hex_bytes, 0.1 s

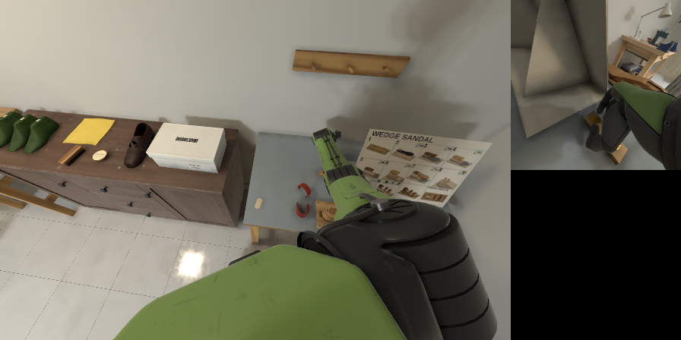R 387 718 424, 26 96 9, 39 -2 -92, 14, tips 17 27 106, 17 67 107, 6 43 74, -10 41 67. Base. Head -22 58. Camera 731, 0 85 53, 100 0 0

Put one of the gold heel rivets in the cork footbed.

800800800800800800DA3800800800800800800800800800800800800800800800800800
